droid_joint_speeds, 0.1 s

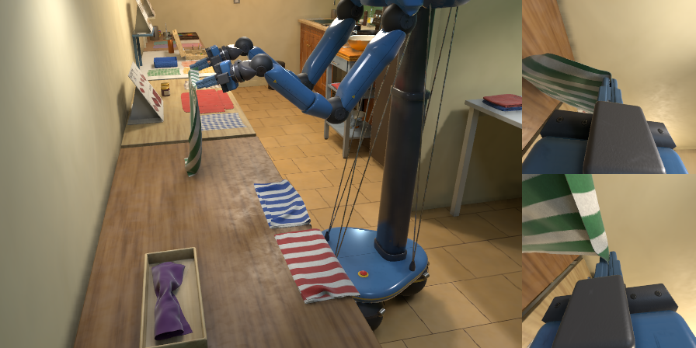R joints -7 30 101 -8 -61 -83, 762 -154 1192, 94 0 -33, 33 0 94, 5. L joints -1 29 101 21 -60 72, 756 138 1192, 90 -32 -29, 27 -11 96, 2. Torso joints 720. Base. Camera 846 1639 1540, -18 -89 -42, -98 20 -2

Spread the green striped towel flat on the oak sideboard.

[0.04, 0.52, -0.53, 0.03, 0.06, -0.04, 1.00, -0.02, 0.50, -0.53, -0.01, 0.13, 0.01, 1.00, 0.000, 0.000, 0.000, 0.00]
